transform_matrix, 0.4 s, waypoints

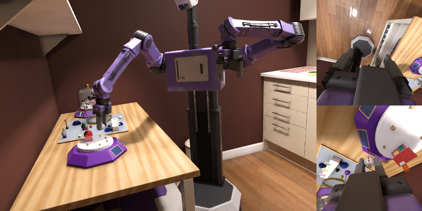R 552 -373 101, 0 -23 -97, 100 2 0, 30. L 361 250 303, 0 0 -100, 71 -71 0, 94. Base. Camera 1424 390 459, -87 -42 -24, -41 91 -10
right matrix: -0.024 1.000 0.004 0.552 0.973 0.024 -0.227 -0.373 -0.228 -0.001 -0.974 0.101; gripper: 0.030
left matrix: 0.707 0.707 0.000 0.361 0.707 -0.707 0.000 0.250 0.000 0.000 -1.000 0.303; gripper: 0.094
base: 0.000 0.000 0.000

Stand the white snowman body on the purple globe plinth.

right matrix: -0.571 0.810 0.132 0.602 0.789 0.586 -0.185 -0.318 -0.228 -0.001 -0.974 0.110; gripper: 0.020
